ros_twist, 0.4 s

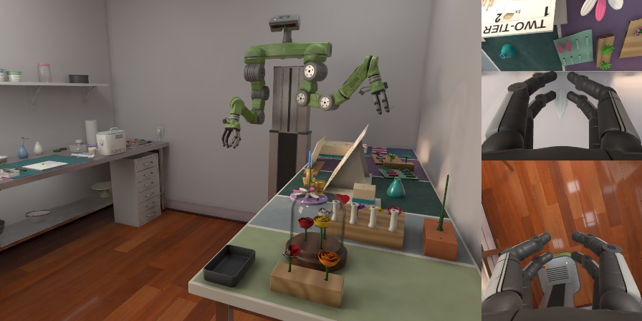R 417 -197 116, 38 0 -93, -20 -98 -8, 31, tips 18 -24 146, 18 23 147, -18 23 147, -18 -23 147. L 244 602 335, 14 34 -93, -99 8 -12, 15, tips 18 15 146, 18 -15 147, -18 -17 147, -18 17 147. Base. Camera 2034 673 437, -88 -43 -22, -44 90 1

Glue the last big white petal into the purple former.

right_twist: {linear: {x: 0.003, y: -0.001, z: -0.001}, angular: {x: 0.00, y: 0.00, z: 0.00}}
right_gripper: {position: 0.032}
right_thumb: {thumb_x: 0.000, thumb_y: 0.000, thumb_z: 0.000}
right_index: {index_x: 0.000, index_y: 0.000, index_z: 0.000}
right_middle: {middle_x: 0.000, middle_y: 0.000, middle_z: 0.000}
right_ring: {ring_x: 0.000, ring_y: 0.000, ring_z: 0.000}
left_twist: {linear: {x: 0.003, y: -0.001, z: 0.000}, angular: {x: 0.00, y: 0.00, z: 0.00}}
left_gripper: {position: 0.015}
left_thumb: {thumb_x: 0.000, thumb_y: 0.000, thumb_z: 0.000}
left_index: {index_x: 0.000, index_y: 0.000, index_z: 0.000}
left_middle: {middle_x: 0.000, middle_y: 0.000, middle_z: 0.000}
left_ring: {ring_x: 0.000, ring_y: 0.000, ring_z: 0.000}
cmd_vel: {linear: {x: 0.200, y: -0.087}, angular: {z: -0.074}}
